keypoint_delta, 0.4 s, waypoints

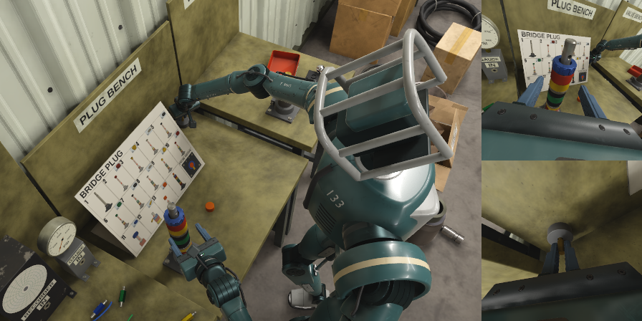R -246 1253 1113, -23 91 34, -81 1 -59, 12. L -156 1022 490, -51 31 80, 85 0 53, 68. Base. Camera 1299, -1 81 58, 100 1 0

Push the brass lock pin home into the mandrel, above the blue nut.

R519346461496511465510506488 L500500500 B500500500
